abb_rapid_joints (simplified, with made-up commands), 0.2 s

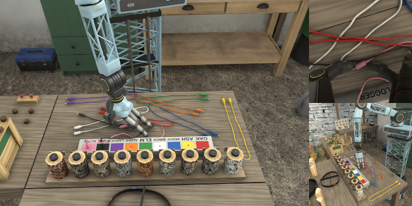R joints 33 65 9 112 124 -6 151, 562 -210 805, 3 5 -100, 55 83 6, 39, tips 0 -31 157, 30 122 159, 0 31 160, -30 125 157. Torso joints 718. Camera 1418 -292 1751, -70 19 -69, 28 96 -1
MoveAbsJ [32.9,64.6,9.5,112.1,123.5,-6.2,151.3], v10, fine, tool0;
g_MoveTo 38.6;
Set_thumb [0.0,-31.3,156.8];
Set_index [30.3,122.3,159.2];
Set_middle [0.0,30.7,159.9];
Set_ring [-30.3,124.7,156.8];
Set_torso [717.7];

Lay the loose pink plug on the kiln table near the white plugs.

MoveAbsJ [33.6,64.9,9.9,112.0,123.2,-6.1,150.7], v20, fine, tool0;
g_MoveTo 34.7;
Set_thumb [0.0,-28.2,157.8];
Set_index [30.3,124.3,157.2];
Set_middle [0.0,27.1,159.9];
Set_ring [-30.3,125.1,156.7];
